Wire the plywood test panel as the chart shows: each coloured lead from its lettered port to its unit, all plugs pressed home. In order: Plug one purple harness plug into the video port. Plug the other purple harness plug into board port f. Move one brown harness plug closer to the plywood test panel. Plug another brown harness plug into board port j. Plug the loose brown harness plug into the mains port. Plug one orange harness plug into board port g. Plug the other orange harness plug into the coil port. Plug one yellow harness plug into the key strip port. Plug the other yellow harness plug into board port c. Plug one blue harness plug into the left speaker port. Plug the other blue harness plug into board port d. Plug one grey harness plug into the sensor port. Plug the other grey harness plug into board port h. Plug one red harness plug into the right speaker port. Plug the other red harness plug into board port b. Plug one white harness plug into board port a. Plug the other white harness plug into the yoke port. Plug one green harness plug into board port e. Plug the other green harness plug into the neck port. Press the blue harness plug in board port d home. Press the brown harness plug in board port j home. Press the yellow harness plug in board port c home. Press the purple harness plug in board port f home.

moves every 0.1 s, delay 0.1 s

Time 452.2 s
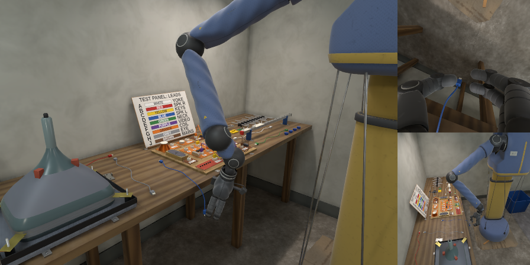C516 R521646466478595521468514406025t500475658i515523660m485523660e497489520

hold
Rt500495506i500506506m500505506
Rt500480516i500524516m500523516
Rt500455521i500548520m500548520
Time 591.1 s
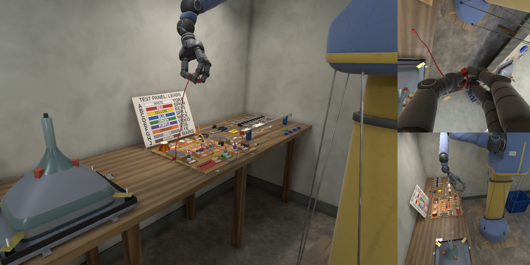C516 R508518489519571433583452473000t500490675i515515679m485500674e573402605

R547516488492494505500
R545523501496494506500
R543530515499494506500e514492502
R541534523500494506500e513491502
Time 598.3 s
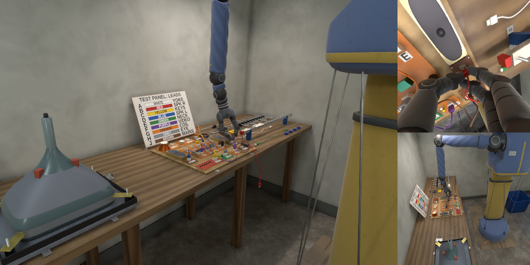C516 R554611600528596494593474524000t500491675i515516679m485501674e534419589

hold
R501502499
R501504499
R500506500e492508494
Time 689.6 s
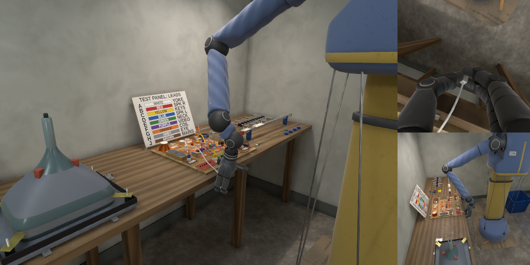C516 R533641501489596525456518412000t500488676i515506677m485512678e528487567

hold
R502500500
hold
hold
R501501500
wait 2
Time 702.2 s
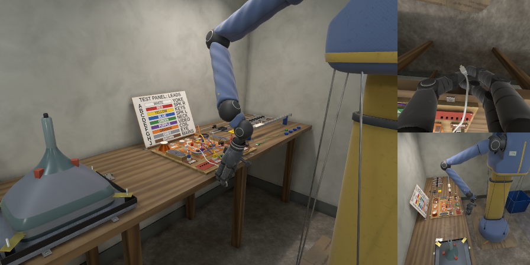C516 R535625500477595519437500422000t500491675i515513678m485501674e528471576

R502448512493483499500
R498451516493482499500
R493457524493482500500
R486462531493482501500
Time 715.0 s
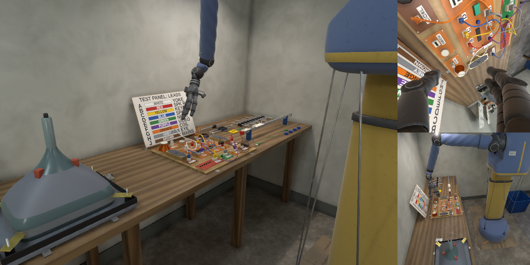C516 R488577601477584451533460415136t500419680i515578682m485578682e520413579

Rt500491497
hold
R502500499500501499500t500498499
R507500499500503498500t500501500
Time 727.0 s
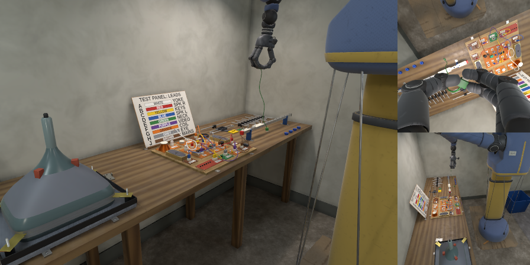C516 R591513605491600500407492465007t500482659i515507659m485517661e510385563

hold
Ri500500499
hold
hold
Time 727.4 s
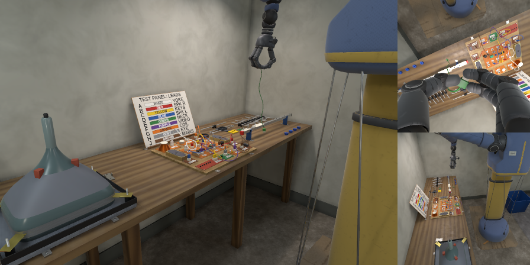C516 R592513605491600500407492465007t500482659i515507660m485517661e510385563

R497501502500499500500i500499499m500493496
R491502505500496500500t500503499m500494497
R481503511500491499500
R470504518500487499500i500500501
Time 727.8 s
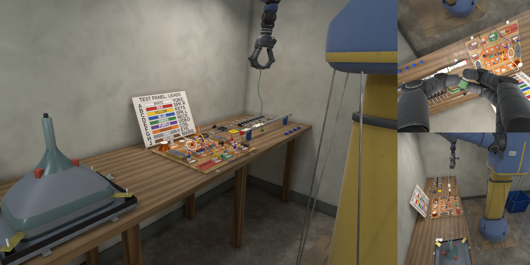C516 R589514606491600500408492462007t500482659i515507659m485516661e509383561

R460506524500483499500
R453507529500480500500
R449507531500478500500t500504498m500493497e493496489
R449507532500478500500i500499499m500493496e493501492
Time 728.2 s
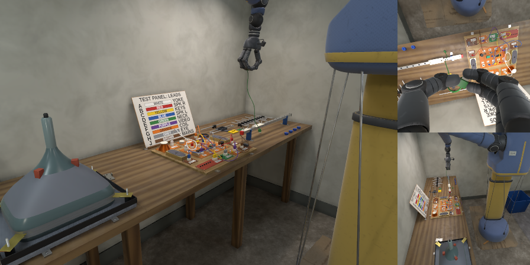C516 R572516618493600497421492440007t500482659i515507659m485516661e507379556

R450508531500478500500t500505497m500492496
R453510529500479500500t500506497i500498499
R462517522501479501500m500491495
R473525515501480501500
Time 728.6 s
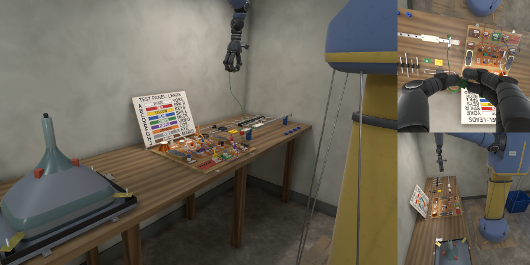C516 R551520630495600493443492418007t500482659i515506659m485516661e506381555

R489536505502480501500
R502545496502481501500e500526512
R512552488503483501500
R516553484503484501500
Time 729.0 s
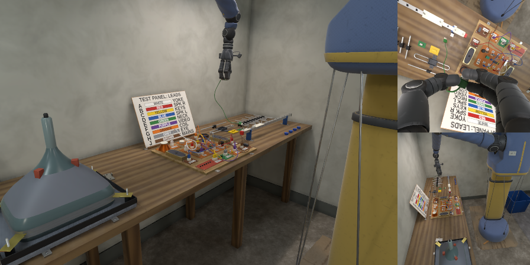C516 R547536632496600493469492405006t500482659i515505658m485516661e506390559

R521552480502487501500
R525549477502490500500
R529545473502494500500
R532542470502498499500
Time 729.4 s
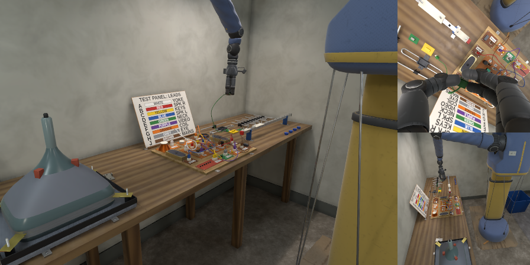C516 R555558624497600495486495401006t500482659i515505658m485516661e509398566

R534541468
R534540467502500499500
R535540467
R534540468501500499500
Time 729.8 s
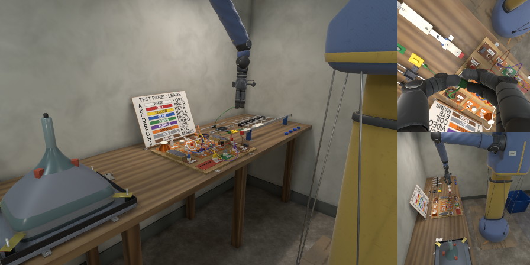C516 R569575611497600497487497401006t500482659i515505658m485516661e514408573

R534540468501500499500i500501501
R534540468
R534540468502500499500
R534540468
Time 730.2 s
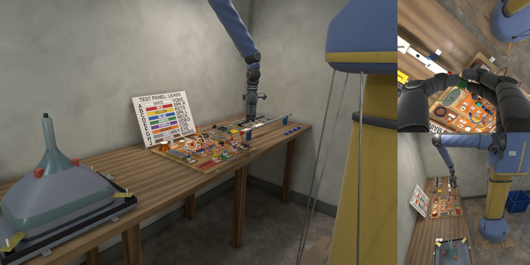C516 R583592598498600498487498401006t500482659i515506659m485516661e522421581

R533539468501500499500
R532538469
R531536471501500499500
R529535472
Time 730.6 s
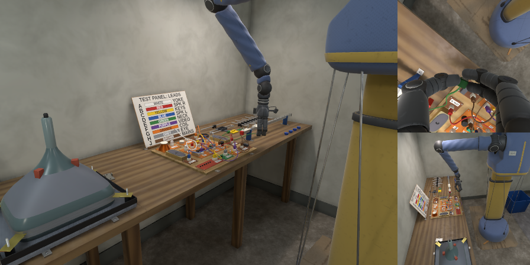C516 R596608585499600500487499401006t500482659i515506659m485516661e531437587

R527535473501500500500
R526534474502500501500
R526534476504500503500
R525534477505500506500
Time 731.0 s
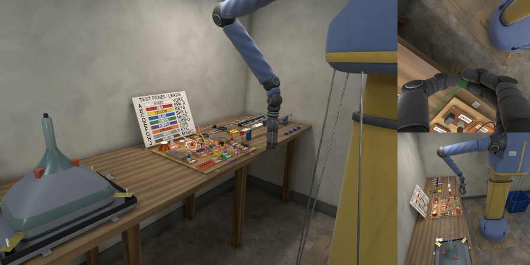C516 R607622574498600502487501401006t500482659i515506659m485516661e542454591

R522535479507500508500
R518536483510500510500
R512534488510500510500
R507531493509500510500
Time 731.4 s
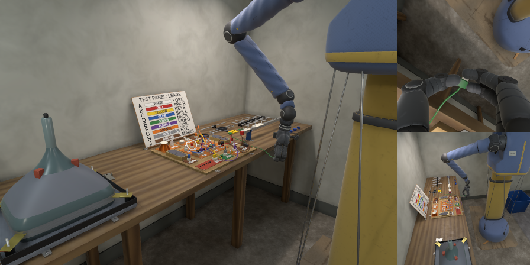C516 R616637567487598512486510401006t500482659i515506659m485516661e559475593

R502524496507500508500
R501516497505501505500
R500508499503501503500
Rt500505497i500501501
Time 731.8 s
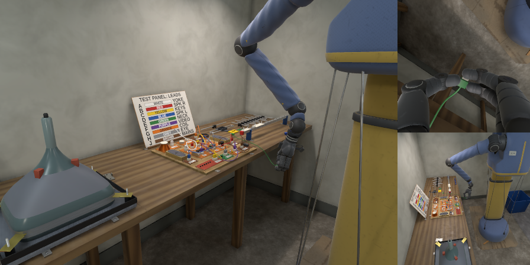C516 R616646566478596520485517403006t500482659i515506659m485516661e568485591

R500501500i500502501m500492495
hold
Rm500492496
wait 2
R499500499t500503498i500499499m500494497
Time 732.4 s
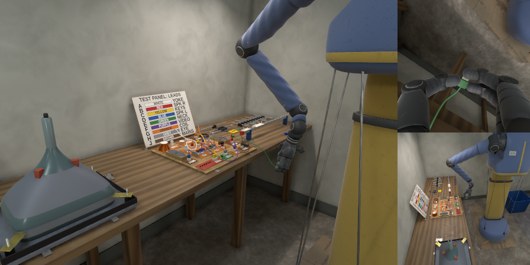C516 R616646566478595521484518403007t500482659i515507660m485517661e568486591

hold
R499500499
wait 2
Rt500502499m500496498
Rt500501500m500499500
Rt500499500i500501500m500501500
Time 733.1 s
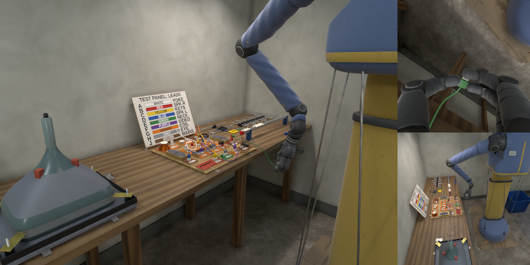C516 R616646566478595521484518403007t500482659i515507659m485517661e568485591

Rt500497500i500503500m500503500
Rt500496500i500505500m500504500
Rt500495500i500508501m500505500
Rt500492500i500516501m500509500
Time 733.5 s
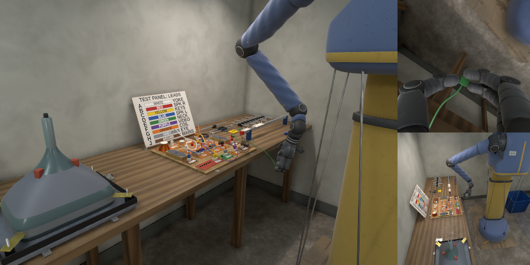C516 R616646566478595521484518403014t500478659i515510659m485520661e568485591

Rt500494500i500514501m500506500
Rt500497499m500503499
hold
Ri500502500
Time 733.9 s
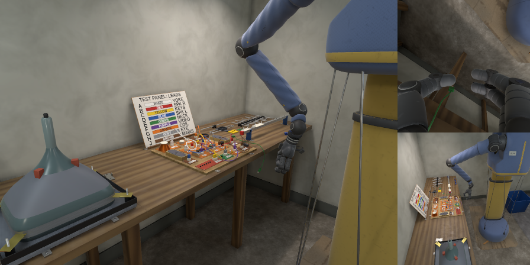C516 R616646566478595521484518403030t500472658i515525660m485526660e568485591

hold
hold
hold
hold
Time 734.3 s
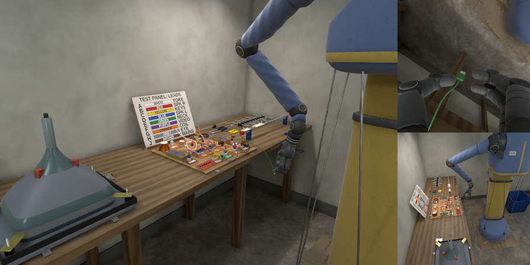C516 R616646566478595521484518403031t500472658i515526660m485526660e568485591

hold
hold
hold
hold
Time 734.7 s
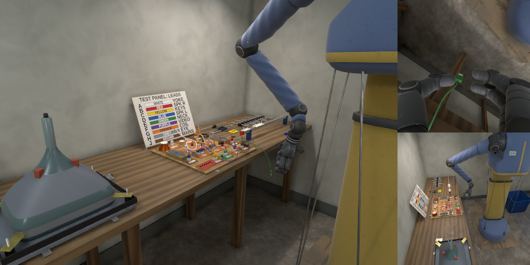C516 R616646566478595521484518403031t500472658i515526660m485526660e568485591

Rt500498503i500503502m500503502
Rt500489511i500516513m500516513
Rt500462521i500539520m500539520
Rt500448517i500549516m500549516
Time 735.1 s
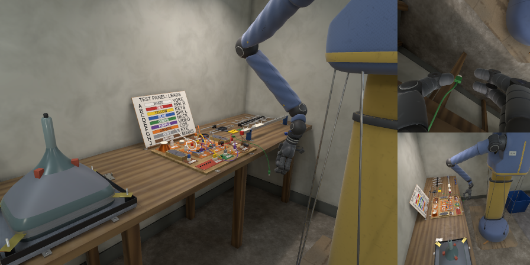C516 R616646566478595521484518403062t500458671i515543674m485543674e568485591

Rt500452506i500542505m500542505
hold
Rt500487496i500514497m500515497
Rt500495498
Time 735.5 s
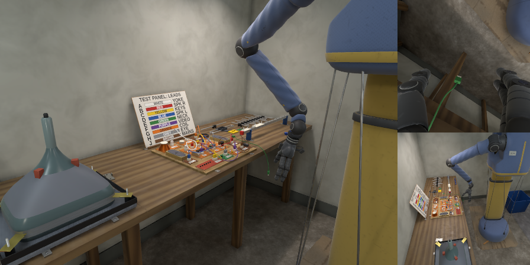C516 R616646566478595521484518403150t500411678i515584679m485584679e568485591

Ri500505499m500505499
hold
hold
hold
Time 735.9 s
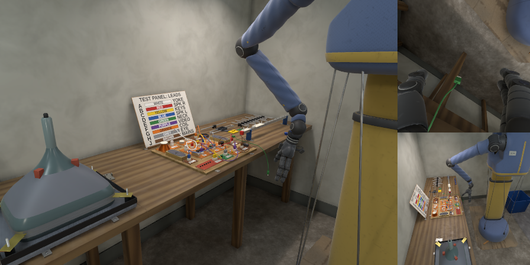C516 R616646566478595521484518403152t500408676i515591678m485591678e568485591

R500498499500503501500
R500494499500507501500t500505500i500495500m500495500
R500489499499513502500t500513500i500488500m500487500
R499485498498520504500t500512500i500488500m500488500
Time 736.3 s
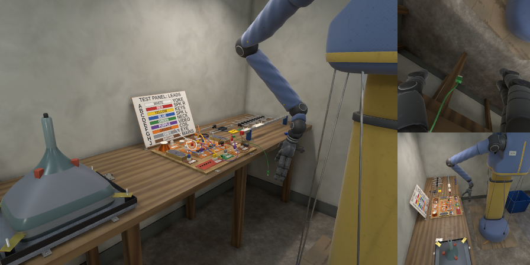C516 R616644566478595523474517405148t500414677i515584678m485584678e568484592

R499480498497526505500t500510500i500489500m500489500
R497477500497530506500t500507500i500489500m500488500
R494476501498531507500t500506500i500489500m500488500
R492476500498532507500t500506500i500489500m500488500
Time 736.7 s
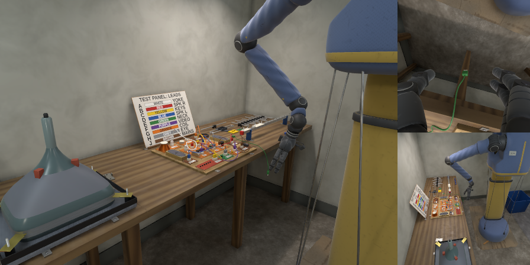C516 R615634566481594527437509423121t500426677i515570678m485569678e566477595

R489476501498532508500t500507500i500489500m500488500
R487476501498531508500t500507500i500489500m500488500
R488479502498527508500t500508500i500488500m500488500
R489483502498523507500t500509500i500488500m500488500
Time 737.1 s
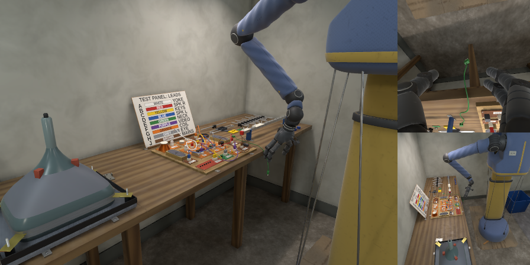C516 R610624567484593532409499458099t500434677i515556678m485554678e561468596

R493488501499517505500t500509500i500488500m500488500
R496492500500511503500t500509500i500488500m500488500
R498496499t500509500i500488500m500488500
Rt500509500i500488500m500488500
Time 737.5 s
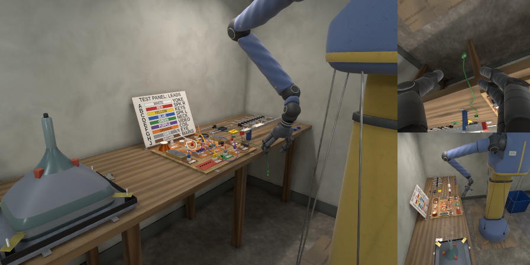C516 R608620568485593534403494475073t500445677i515542678m485540678e558464596

R500501499t500511500i500489500m500495500
Rt500512500i500495500m500495500
Rt500512500i500496500m500497500
Rt500512500
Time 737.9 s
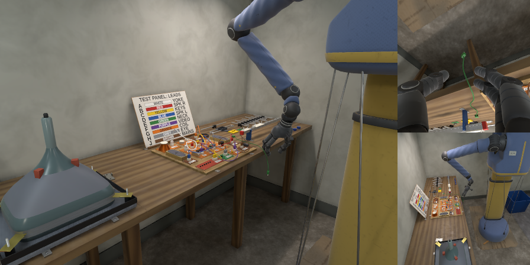C516 R608621568485593534404494474051t500459677i515533678m485533678e558464596

Rt500502499i500496499m500497499
Rt500504499i500495499m500495499
R501502499500499500500t500502500i500501500m500501500
R502505500500496500500
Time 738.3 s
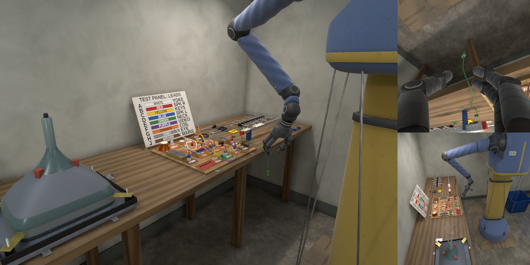C516 R608621568485593534404494474041t500465676i515529678m485529678e558464596

R503511501501491500500
R505518503502486500500
R508525504502481500500
R510531505503476500500
